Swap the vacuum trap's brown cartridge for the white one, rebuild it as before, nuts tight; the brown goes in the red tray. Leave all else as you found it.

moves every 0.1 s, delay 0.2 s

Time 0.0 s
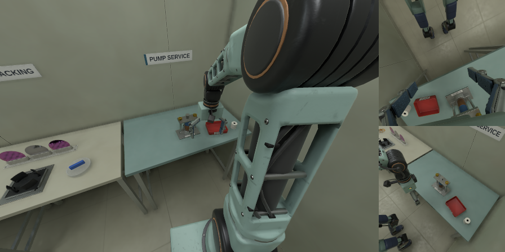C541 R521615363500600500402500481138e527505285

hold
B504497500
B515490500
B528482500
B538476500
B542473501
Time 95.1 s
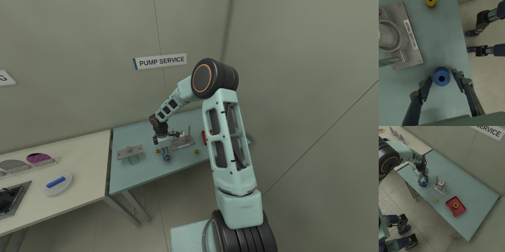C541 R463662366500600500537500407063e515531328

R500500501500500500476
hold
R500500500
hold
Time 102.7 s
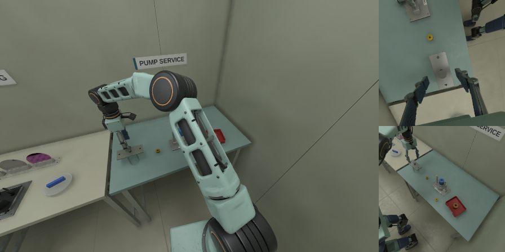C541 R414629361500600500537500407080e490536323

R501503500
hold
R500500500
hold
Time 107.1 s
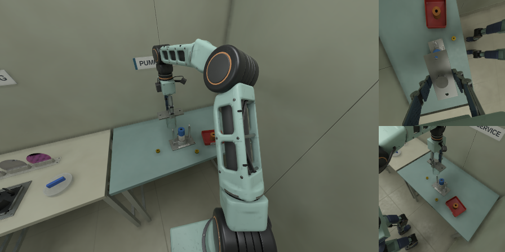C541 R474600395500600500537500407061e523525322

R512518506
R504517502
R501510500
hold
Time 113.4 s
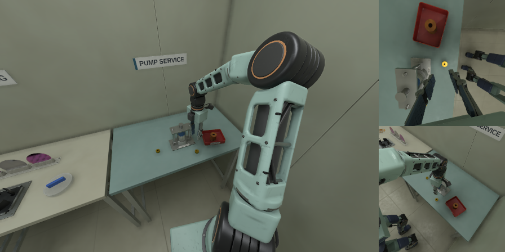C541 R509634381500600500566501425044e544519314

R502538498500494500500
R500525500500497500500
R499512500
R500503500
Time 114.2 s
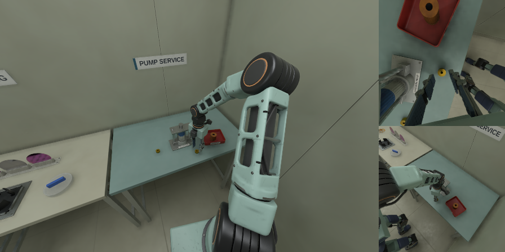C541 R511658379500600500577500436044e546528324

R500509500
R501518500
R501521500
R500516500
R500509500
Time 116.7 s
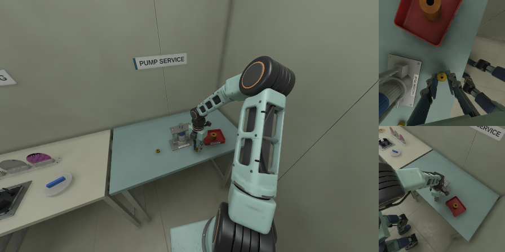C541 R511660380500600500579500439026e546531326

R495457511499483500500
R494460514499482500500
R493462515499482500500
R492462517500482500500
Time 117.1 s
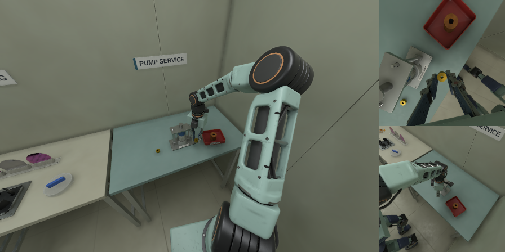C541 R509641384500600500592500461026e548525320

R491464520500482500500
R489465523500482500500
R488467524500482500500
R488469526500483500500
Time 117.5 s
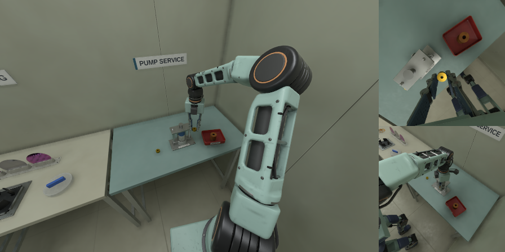C541 R506624392500600500599500488026e548525320

R487473528500485500500
R489484525500489500500
R491495518501492500500
R496505510501495500500
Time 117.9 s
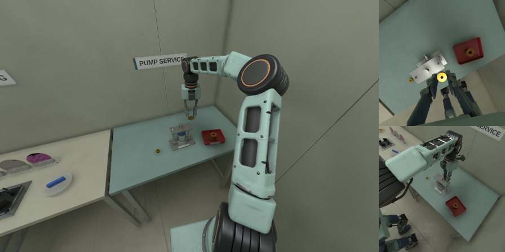C541 R500611403500600499599500512026e544530326

R498510504
R500509502
R500503500
hold
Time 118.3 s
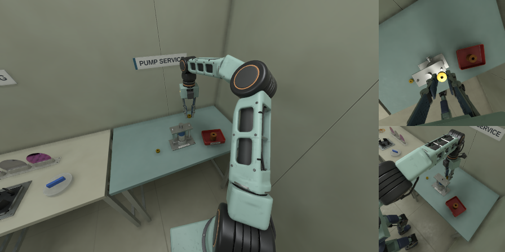C541 R499614407500600500598500518026e542535331

hold
hold
R499510500
R499520499
R500526499
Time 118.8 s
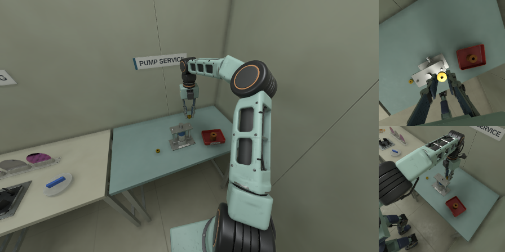C541 R499614407500600500598500518026e542535331

R500526500
R500521500
R500513500
R500509500
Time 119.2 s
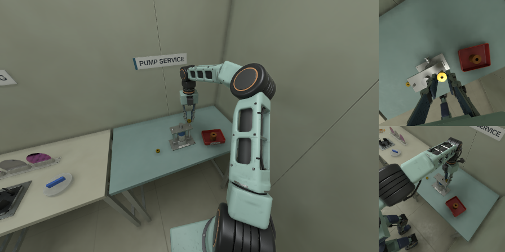C541 R498624407500600500598500517026e543537333

R500509500
hold
R500501499
hold
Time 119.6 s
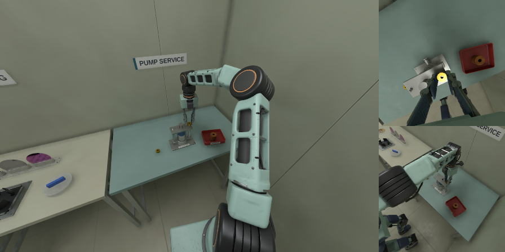C541 R498629407500600500598499517027e543538333

hold
R500500500500500500500
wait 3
R500500499500522500500
R499501499500544500500
R499501499500552500500
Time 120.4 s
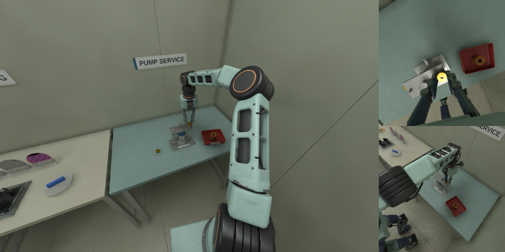C541 R498629407500600500599500514026e543539334

R499501499500553500500
R499501499500554500500
R499501499500554500500
R499501499501554500500
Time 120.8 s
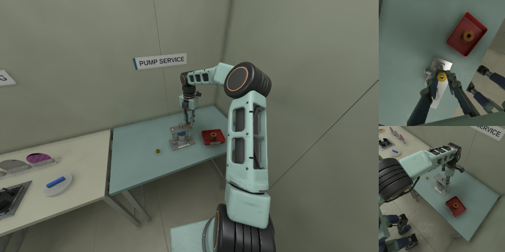C541 R498629407500600500580500441026e538536332

R499501499501554500500
R499501499500554500500
R499501499500553500500
R499501499500553500500
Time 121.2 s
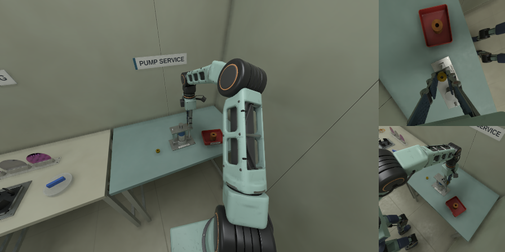C541 R499629407500600500513500401026e533533330

R499501500500554500500e490497497
R499501500500554499500
R499501500500554499500
R499501500501553499500
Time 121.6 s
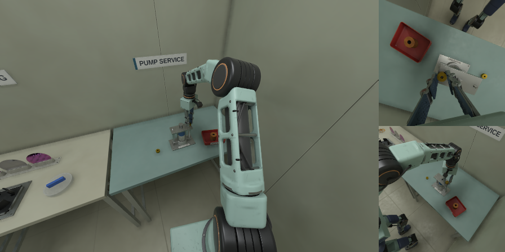C541 R499629407500600500438499422026e528531329

R499501500501553499500
R499501500500553499500
R499501500500553499500
R500501500500554499500
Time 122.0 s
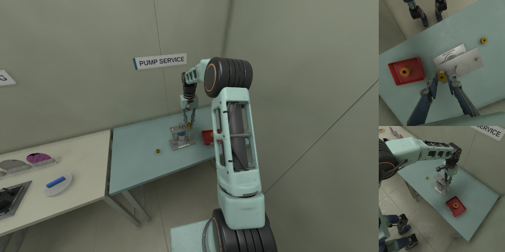C541 R498629407499600500400499490026e522530327

R500501500500553499500
R500501500500553499500
R500501500500553499500
R500501500500553499500
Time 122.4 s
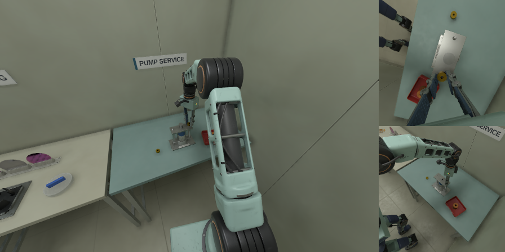C541 R498630407499600500424499565026e517529326

R500501500500553499500
R500501500500554499500e490502499
R500500500499553499500
R500500500499553500500
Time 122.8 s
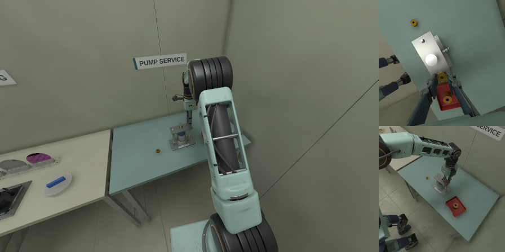C541 R498630407499600501493499600026e511529325

R500500500500550500500
R500500500499531499500
hold
hold
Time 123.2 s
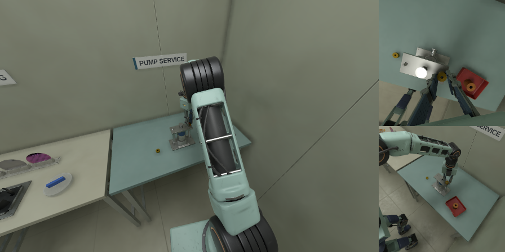C541 R498629407500600501562500578026e507530324

hold
R500500499500477501510
R500500499500454501500
R500500500500445500500
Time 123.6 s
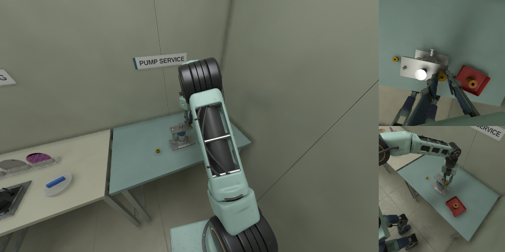C541 R498629407500600500562500579027e506530324

R500500500500444500500
R500500500499444500500
R501500500499445500500
R500500500500444500500
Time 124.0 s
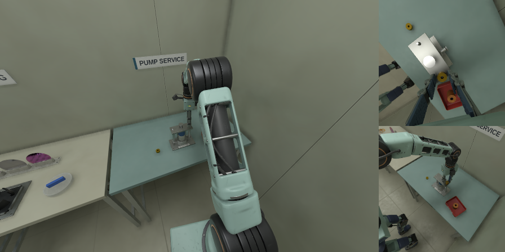C541 R498629406500600500485500599037e511529325

R500500500500444501500
R500500500500445500500
R500501500500444500500
R500500500499444500500
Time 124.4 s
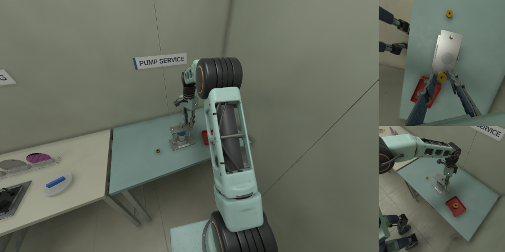C541 R498629407500600500417500556037e516529326

R501500500499444500500
R500500500500444500500
R500500500500445501500
R500500500500444501500e517503505
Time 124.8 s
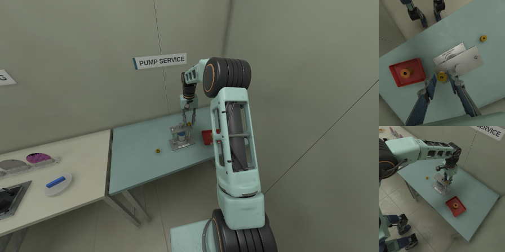C541 R498629406500600500403500475037e521530327

R500501500500445500500
R500500500500444500500
R499500500500444500500
R500500500500445500500
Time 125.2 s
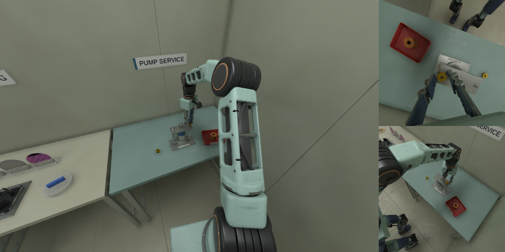C541 R498630406500600500454500411037e528531329

R500500499499445500500
R500500499499444500500
R500501500500444500500
R500500500500445500500
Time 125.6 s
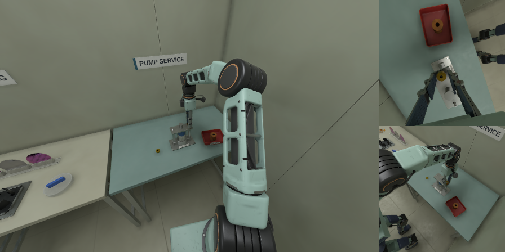C541 R498629406500600500535500406037e533533330

R500499500500452500475
R500500501500491500500e506503502
R500501500500533500500
R500500500500553500500
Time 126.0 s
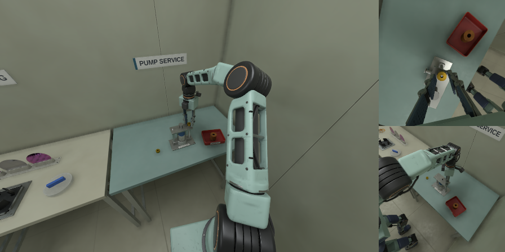C541 R498630406500600500587500452031e538535332

R500500500500555500500
R500500500500555500500
R500500500500556500500
R500500499501557500500
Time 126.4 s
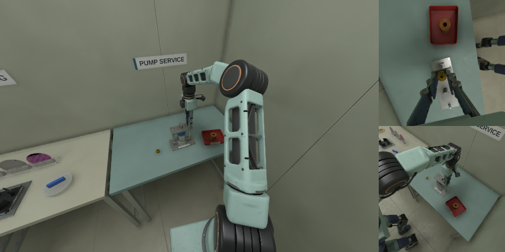C541 R498630407500600500531500405027e535534331

R500500499501555499500
R500500499500556499500
R500500499500556499500
R500500499500556499500
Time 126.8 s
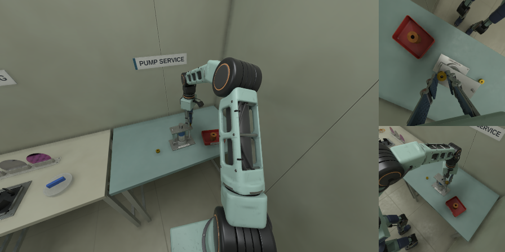C541 R498630407500600500450500414027e529531329

R500500499500556499500
R500500499500555499500
R500500499500556499500
R500500499500555499500
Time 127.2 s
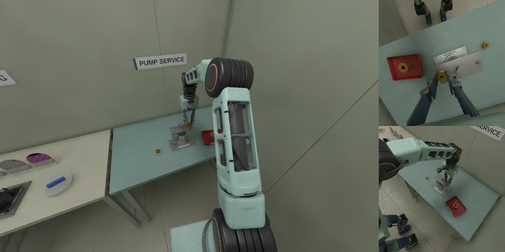C541 R498630407499600500402499480027e523530328

R499500499500555499500
R499500499499555499500
R499500499499556499500e489501498
R499500499499556499500
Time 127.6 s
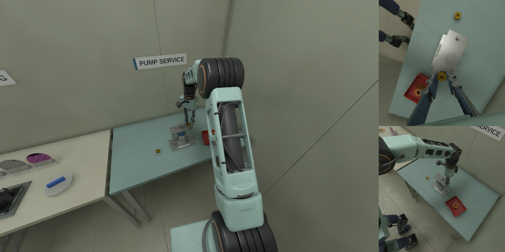C541 R499630407499600501419499559027e517529326

R499500499499555499500
R499500499499555499500
R499500500499555499500
R499500500499556500500
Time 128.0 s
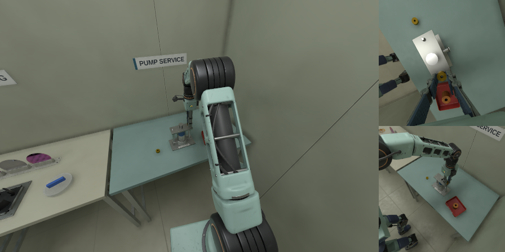C541 R499630407499600501489499599027e512529325

R499499500499553500500
R499499500499533500500
hold
R499499501500502500500
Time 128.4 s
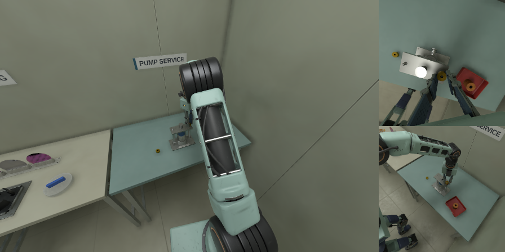C541 R499630406500600500562500578027e506530324

hold
hold
R499499500500476500510
R499499500500453500500
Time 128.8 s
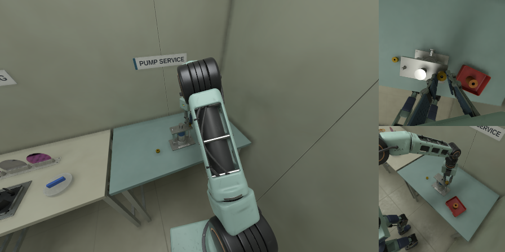C541 R499630406500600500566500575027e505530324

R500500500499444500500
R501501500499443500500
R501501500499444501500
R500500500500444501500
